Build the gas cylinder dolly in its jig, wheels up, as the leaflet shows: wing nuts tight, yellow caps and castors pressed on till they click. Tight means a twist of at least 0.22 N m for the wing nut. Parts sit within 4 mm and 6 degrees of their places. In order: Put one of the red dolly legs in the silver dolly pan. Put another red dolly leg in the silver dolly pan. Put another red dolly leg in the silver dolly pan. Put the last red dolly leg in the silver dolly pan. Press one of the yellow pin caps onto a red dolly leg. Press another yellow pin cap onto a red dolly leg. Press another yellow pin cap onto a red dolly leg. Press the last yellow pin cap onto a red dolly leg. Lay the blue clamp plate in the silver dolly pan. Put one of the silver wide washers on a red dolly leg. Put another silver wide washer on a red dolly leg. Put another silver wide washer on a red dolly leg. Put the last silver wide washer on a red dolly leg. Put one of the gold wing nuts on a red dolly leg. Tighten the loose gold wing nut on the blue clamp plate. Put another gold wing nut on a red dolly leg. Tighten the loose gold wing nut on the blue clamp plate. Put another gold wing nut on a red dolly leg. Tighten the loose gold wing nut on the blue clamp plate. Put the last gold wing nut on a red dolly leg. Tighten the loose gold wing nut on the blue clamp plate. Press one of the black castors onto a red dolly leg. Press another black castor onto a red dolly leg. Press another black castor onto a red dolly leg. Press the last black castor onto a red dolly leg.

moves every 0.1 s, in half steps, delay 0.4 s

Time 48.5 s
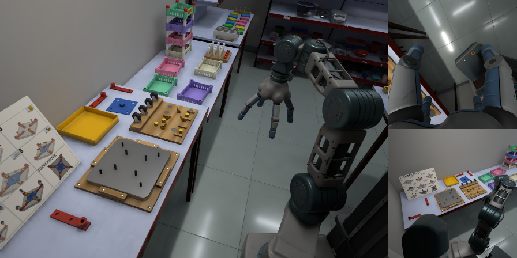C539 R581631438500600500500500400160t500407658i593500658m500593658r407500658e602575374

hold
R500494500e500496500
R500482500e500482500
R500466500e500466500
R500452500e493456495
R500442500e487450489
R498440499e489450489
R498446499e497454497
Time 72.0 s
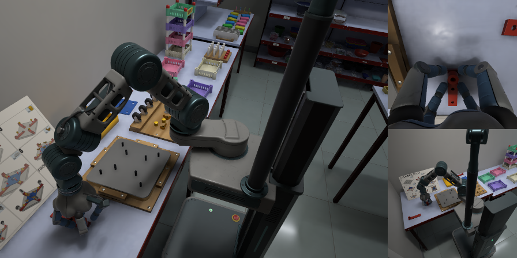C539 R433680358500600500410500456041t500470657i530500657m500530658r470500658e474569396

Rt500506500i495500500m500494500r506500500
Rt500505500i495500500m500494500r506500500
Rt500506500i495500500m500494500r506500500
Rt500501500i495500500m500499500r501500500
Rt500508496i488500495m500487494r512500494
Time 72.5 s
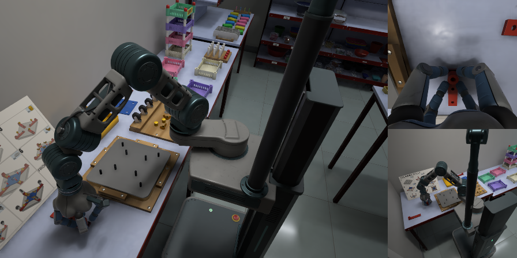C539 R433680358500600500410500456030t500475658i525500657m500524658r476500658e474569396

R500500500t500519489i473500483m500471482r528500482
Rt500526483i463500473m500461471r539500472
Rt500524485i466500475m500464474r536500475
R500492500t500523486i466500476m500464475
R500472500
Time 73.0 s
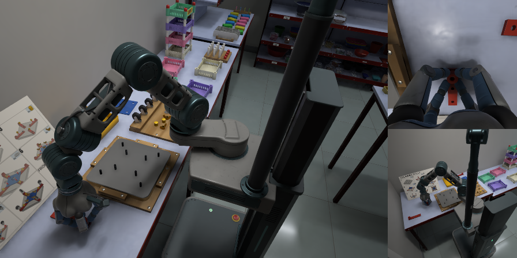C539 R433680358500600500410500456022t500480658i520500658m500520658r480500658e474569397

R506456502500504500500
R523454513500512500500
R546462525500524500500t500525485i464500474m500462472r538500472
R578470541500538500500t500526483i462500471m500460469r540500469
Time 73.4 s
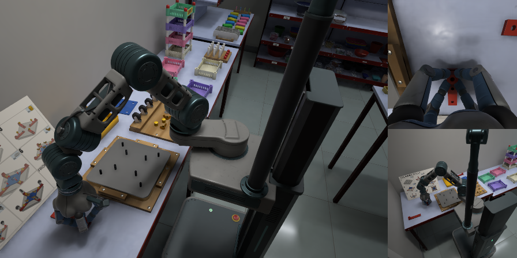C539 R433679358500600500410500456018t500482656i519500657m500519657r482500657e474568397

R601476555500550500500
R613480562501556498500r540500470
R613480562501558498500t500526484
R611482561501556498500
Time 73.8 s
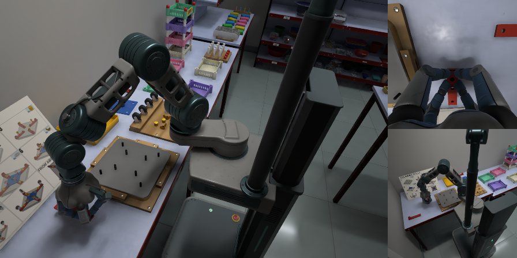C539 R437671361500600500407500464018t500482656i519500657m500519657r482500657e479563401

R603482555501550498500e561482580
R579486544501538498500e540492569
R551492529501526498500e522498547
R525496512501514498500
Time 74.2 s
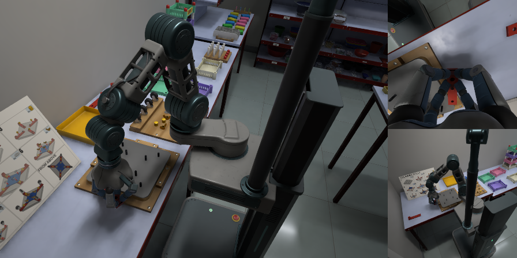C539 R459666372499600499400499501018t500482656i519500657m500519657r482500657e495553414

hold
hold
hold
R500500500503500499500
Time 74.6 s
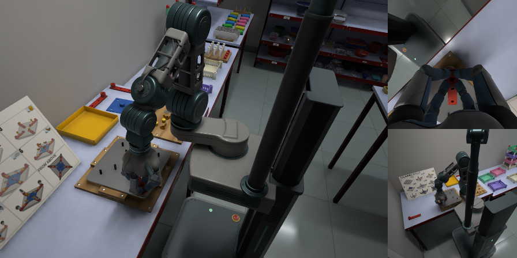C539 R476664382499600499404499529018t500482656i519500657m500519657r482500657e504551428

R501504498504500501500
R500506496505500504500
R501508498
R500510500
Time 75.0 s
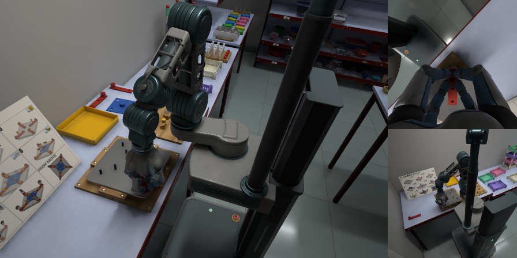C539 R477663382500600500405500531018t500482656i519500657m500519657r482500657e505551429

R500512500
R500512500
R500510500
R502510501e492504499
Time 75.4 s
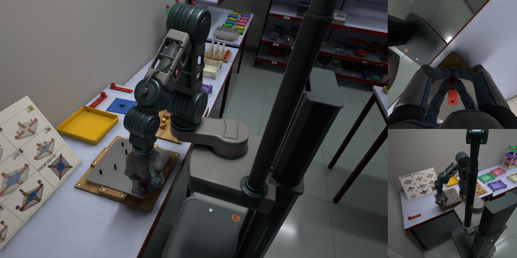C539 R477665382498600502405498531018t500482656i519500657m500519657r482500657e504551427

R500512500
R500512500t500525485i461501471m499459469
R500510500
R500510500
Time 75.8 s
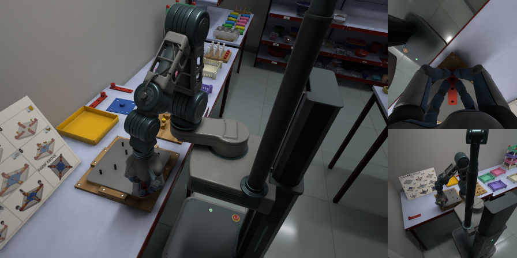C539 R477667382498600502405498531018t500482656i519500657m500519657r482500657e503551425

R500512500
R500512500
hold
R502502501
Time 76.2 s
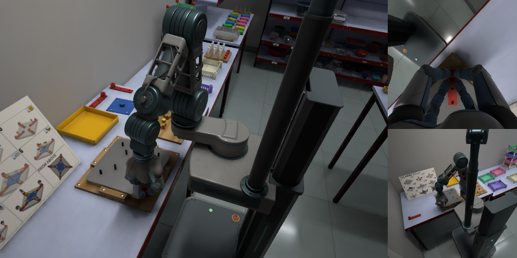C539 R477670382498600502405498531018t500482656i519500657m500519657r482500657e502552424

hold
R500500500
hold
Rt500516492i475501484m499473483r526501484
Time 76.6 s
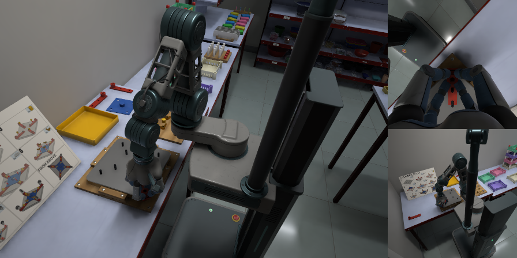C539 R477672382498600502405498531018t500482656i519500657m500519657r482500657e501552422

Rt500503499i495500498m500495498r505500498
R500498500t500498500i502500500m500502500r498500500e499504508
Rt500496500i504500500m500504500r496500500e500506511
R500490500t500492500i508500500m500509500r491500500
R500470500t500489500i510500500m500511499r489500499
R498456493500496500500t500493500i507500500m500508500r492500500
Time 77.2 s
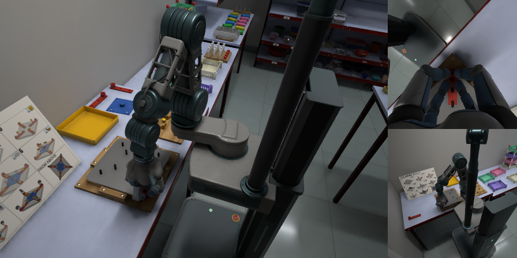C539 R477672382498600502405498531019t500481657i520500657m500519657r481500657e501552422

R493460480499484497500m500503500
R481476454499466497500
R466492427501444498500
R458500409501428498500t500500501
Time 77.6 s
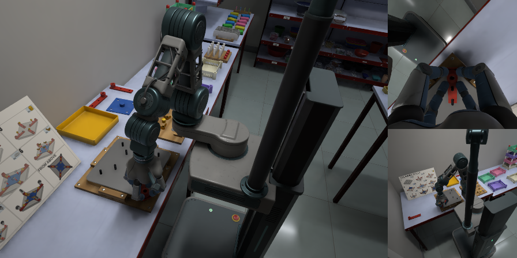C539 R477669382498600502405498531035t500473657i527500657m500527658r473500657e502553425

R456504399501418498500
R453506396498416499500
R453506396498416499500
R453506396498416499500
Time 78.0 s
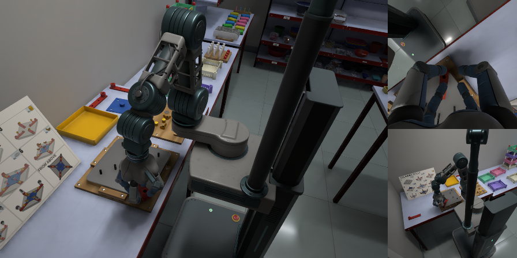C539 R473663373499600502400499508042t500470657i530500657m500530658r469500657e500553422

R453506396497416501500
R453506396497416501500
R452506397499416502500
R453506396499416502500
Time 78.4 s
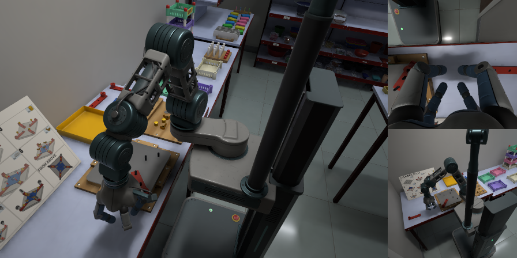C539 R464664352500600502413501451042t500470658i530500657m500530658r469500657e492559404

R453506396497416501500
R454506398497418501500
R455506401497420501500
R460506409497428501500
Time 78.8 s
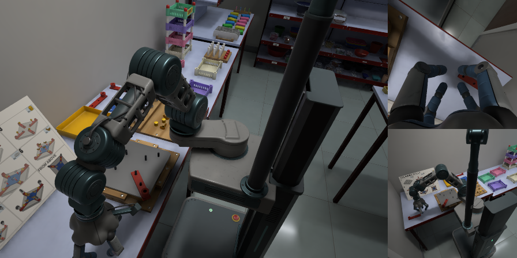C539 R454666330500600501456501410042t500470658i530500657m500530658r469500657e485568386

R471504433499446502500
R480502458499466502500
R490498481497484501500
hold
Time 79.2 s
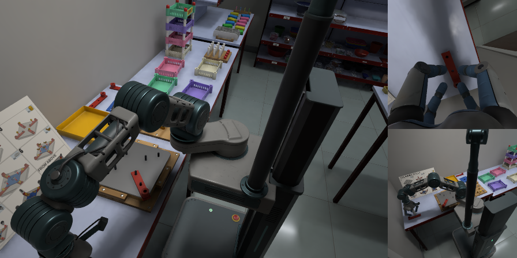C539 R445667309501600501513501401042t500470658i530500657m500530658r469500657e480582368

hold
R502500501
hold
R498512499
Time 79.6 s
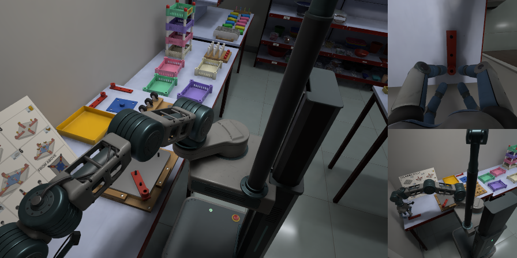C539 R441668299501600501540500409042t500470658i530500657m500530658r469500657e478591359

R496528500
R496544499
R496552500
R497544501
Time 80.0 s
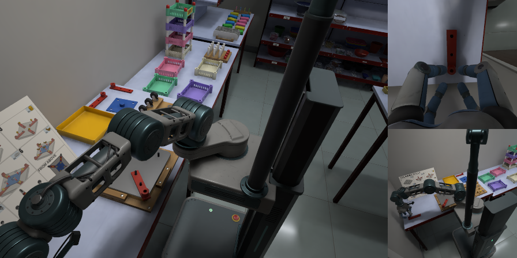C539 R440668299500600500540500408042t500470658i530500657m500530658r469500657e478590359

R499530502
R500514500
hold
hold
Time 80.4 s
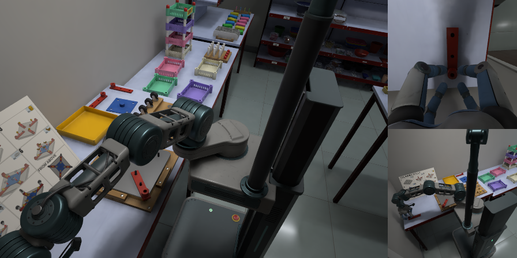C539 R440676299500600500540500408042t500470658i530500657m500530658r469500657e477594358

hold
Rt500506500i496500500m500495500r505500500
hold
Rt500506500i496500500m500495500
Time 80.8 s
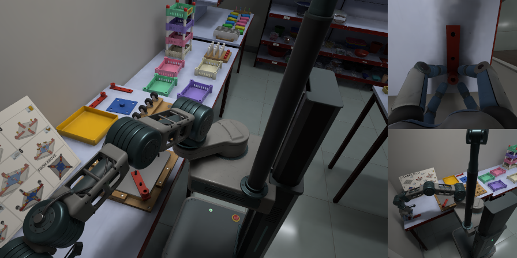C539 R440680299500600500540500408042t500470658i530500657m500530658r469500657e477596358

Rt500506500i496500500m500495500r505500500
Rt500506500i496500500m500495500r505500500
Rt500506500i496500500m500495500r505500500
Rt500506499i496500500m500494499r505500500
Rt500501499i496500500m500499499r505500500
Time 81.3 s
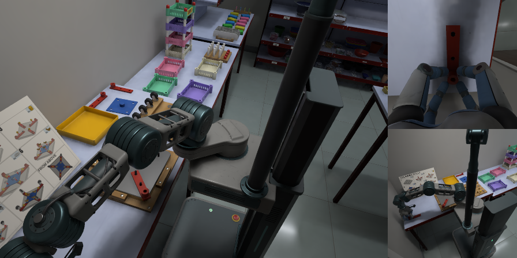C539 R440680299500600500540500408031t500476658i526500657m500525658r474500657e477596358

Ri496500500r502500500
Rt500502499i501500500m500498499
Rt500511495i487500494m500484493r514500493
Rt500521489i472500483m500469482r530500482
Rt500529481i460500470m500457469r541500469
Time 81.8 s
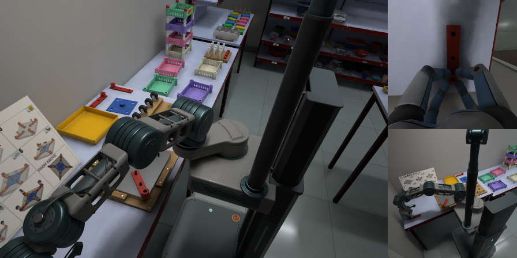C539 R440680299500600500540500408023t500481658i521500657m500523658r480500658e477596358

Rt500527483i462500473m500459471r539500472
R500490500t500521488i470500481m500466479r531500480
R500468500t500519490i472500483m500468481r529500482
R499454508502502501500
R497454531502506501500
R493468562500514500500t500522487i468500479m500464477r533500478
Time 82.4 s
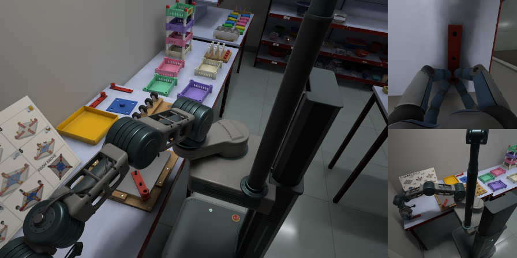C539 R440680299500600500540500408018t500484656i519500656m500521657r482500657e477596358

R487476598500522500500t500524485i465500475m500461473r536500474
R485484625500526500500t500527483i462500472m500458469r539500470
R484486635501528498500e492444609
R485488638501530498500
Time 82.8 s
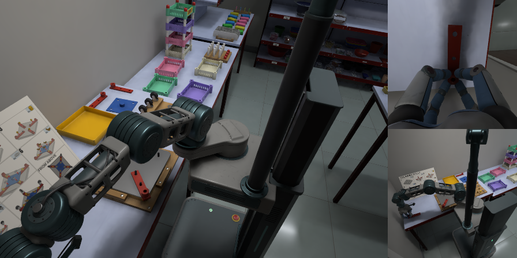C539 R439673301500600500539501408019t500483657i519500656m500521657r482500657e477591360

R483488637501530498500t500526483
R485488636501530498500
R484488635501530498500
R483488637501530498500
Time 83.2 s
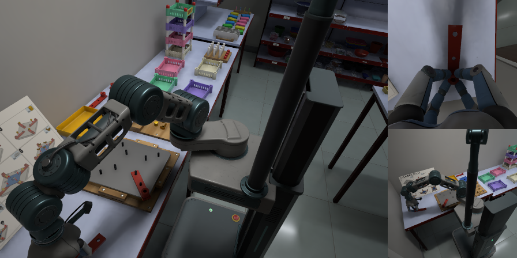C539 R436669324499600500522500402018t500484656i519500656m500521657r482500657e476578379

R483490637501530498500
R484490635503530499500
R485488632503528499500
R486490617500526500500
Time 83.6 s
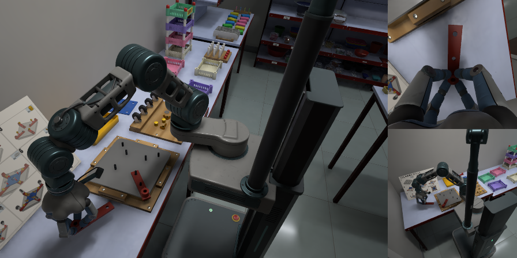C539 R433667352500600500500500400018t500484656i519500656m500521657r482500657e476569400

R490492593500520500500
R494494560503512499500
R497498525503506499500t500526484i462501472r539501471
R498500506
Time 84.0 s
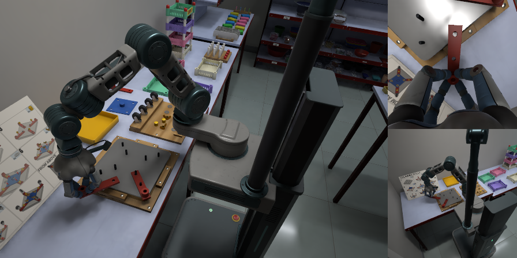C539 R429665380500600500479500402018t500484656i519500656m500521657r482500657e479563418

Ri462501471r539501470
hold
hold
R499500504500498500500
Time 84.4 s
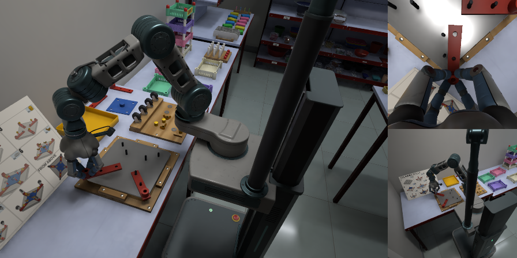C539 R427664394500600500469500405018t500484656i519500656m500521657r482500657e480561426

R497500507i462501472r539501471
R496502511500498500500i462501471r539501470
R496502511500498500500i462501471r539501470
R494502510500498500500i462501471r539501470
R494500510t500525484i462501471r539501470
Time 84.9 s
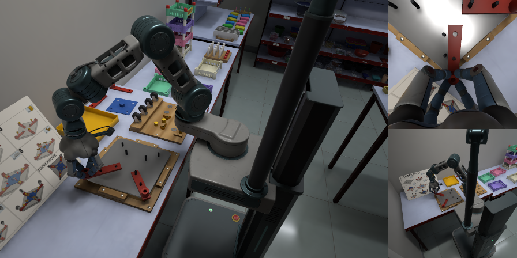C539 R427664395500600500470500405018t500484656i519500656m500521657r482500657e480561426

R496502511500498500500i462501471r539501470
R496502511500498500500i462502471r539502470
R496502511499498502500i462502471r539502470
R494502509499498502500i462502471r539502470
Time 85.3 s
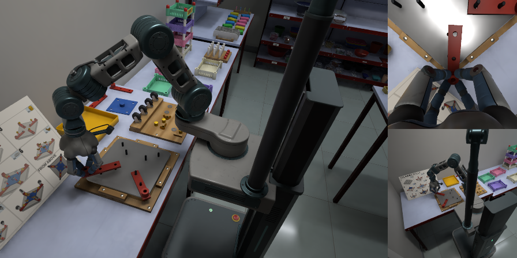C539 R426664397500600500471500404018t500484656i519500656m500521657r482500657e480561427

R498506506500498500500i462502471r539502470
R499510502i462502471m500458468r539502470
R500512500i462502471r539502470
R500510500i462502471r539502470
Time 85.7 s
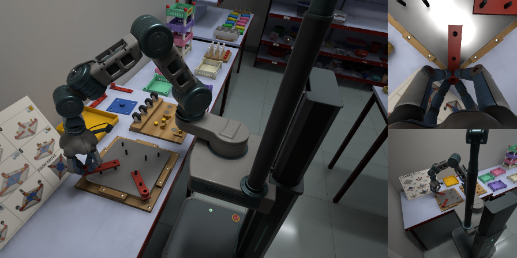C539 R425665399499600500472500404018t500484656i519500656m500521657r482500657e479561428

R500510500i462502471r539502470
R500512500t500525485i462502471m500458469r539502470
R500512500i462502471r539502470
R500512500i462502471r539502470
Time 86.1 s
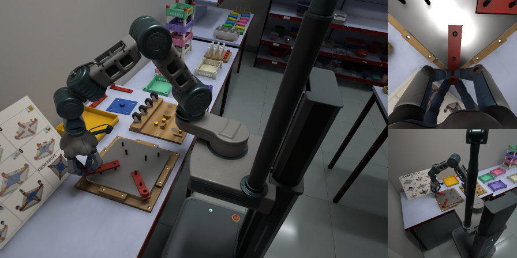C539 R425667399499600500473500404018t500484656i519500656m500521657r482500657e478562428

R500510500i462502471m500458468r539502470
R500510500i462502471r539502470
R500510500i461502471r539502470
R502512501i461502471r539502470
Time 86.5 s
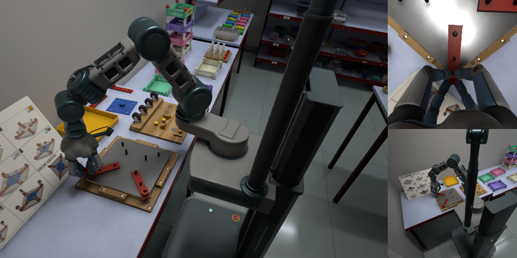C539 R424669399499600500473500404018t500484656i519500656m500521657r482500657e477563428

Ri461502471r539502470
Ri462502471m500458469r539502470
R500500500i462502471r539502470
Ri462502471r539502470
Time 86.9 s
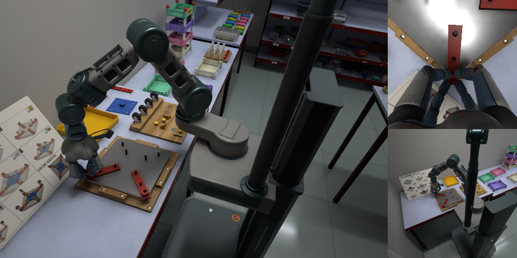C539 R424672399499600500473500404018t500484656i519500656m500521657r482500657e476564427

Ri461502471r539502470
Ri461502471r539502470
Ri461502471r539502470
Ri461503471r539503470
Rt500514493i477502487m500474486r524502486
Rt500501499i498500499m500497499r502500499
R500498500t500498500i502500500m500502500r498500500
Rt500496500i504500500m500504500r496500500
R500488500t500491500i507500500m500507500r493500500
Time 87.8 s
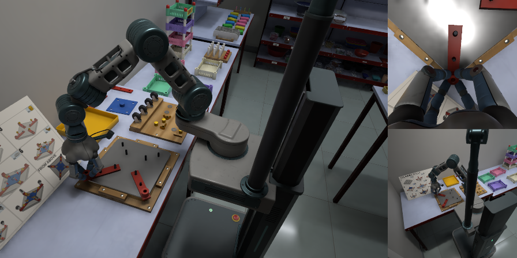C539 R425672399499600500473500404018t500484656i519500656m500521657r482500657e476564427

R500466500t500490500i509500500m500508499r492500500
R499454513500506500500t500493500i504500500m500503499r494500500
R497460535500518500500i501500501m500501500r497500500
R492476570500534500500m500499500
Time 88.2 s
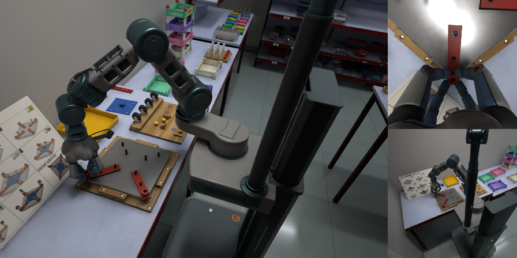C539 R425672399499600500473500404024t500481657i522500657m500524658r479500657e476564427

R488488603499550502500
R485496625499562502500m500499500
R484500635499566502500t500500501
R483502637501566503500
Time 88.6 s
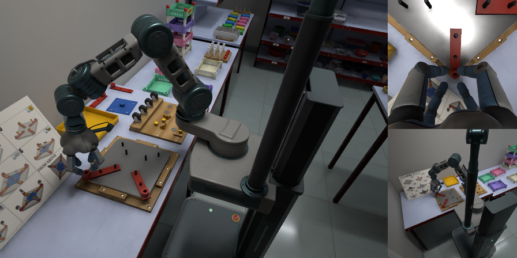C539 R424664402499600500468500405038t500472657i528500657m500529657r472500657e480561430

R483502637500568504500
R484500635499568504500
R484500635499568504500
R485500638499568504500
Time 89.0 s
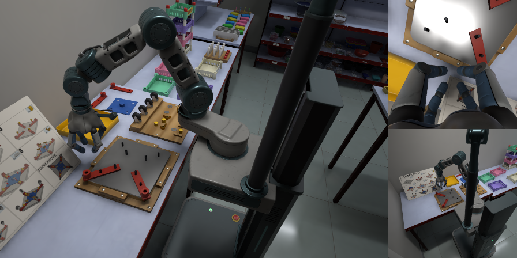C539 R421663426498600500433499426038t500472657i528500658m500528657r472500657e482559442

R483500637499568504500
R483500637499566504500
R484502635499566504500
R484502635499568504500
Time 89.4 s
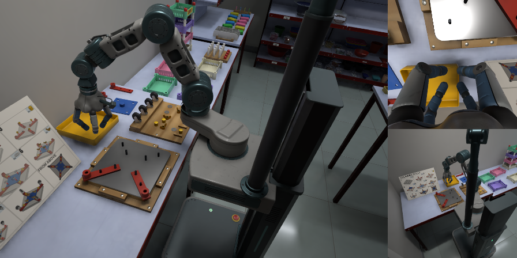C539 R417663454496600501406496466037t500472658i528500658m500528657r472500657e482560454

R483500637498568506500
R483500637498566506500
R485500636496566505500
R484502633496566505500
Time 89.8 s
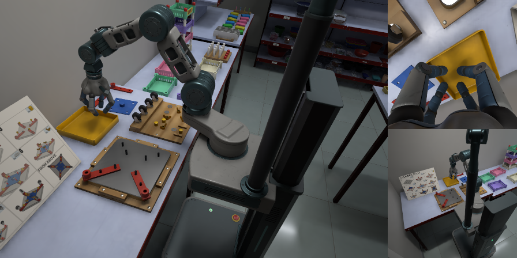C539 R414663483494600501401494514037t500472658i528500658m500528657r472500657e479564466

R482502633498566506500
R485500616498558506500
R489500588498544506500
R491500555499526504500
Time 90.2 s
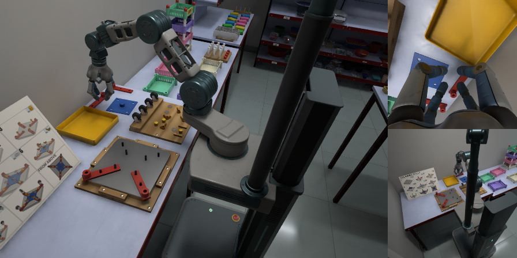C539 R410663511493600502420493559037t500472658i528500658m500528657r472500657e475572479

R494498526501512503500
hold
hold
hold
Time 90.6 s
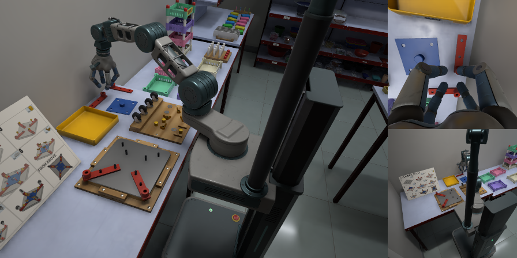C539 R408664535491600502450493587037t500472658i528500658m500528657r472500657e471586491

R494520500
R486542499
R477564499
R474570501
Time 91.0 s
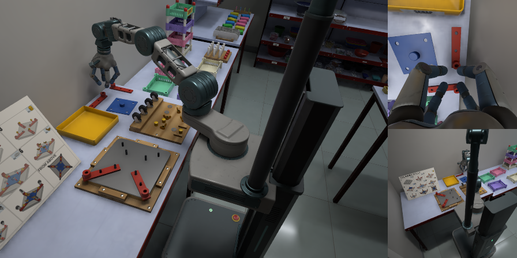C539 R407664538490599503455493589037t500472658i528500658m500528657r472500657e470589493

R482560502
R491538501
R496516500
hold
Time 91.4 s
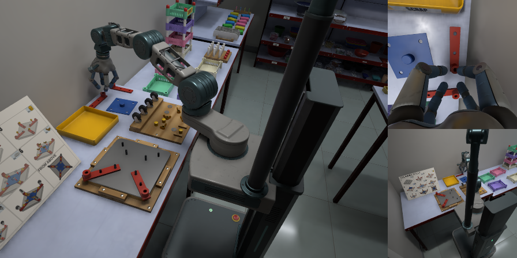C539 R404671538490599503455493589037t500472658i528500658m500528657r472500657e468595493

hold
R500500500
hold
Rt500506500i494500500m500496500r505500500
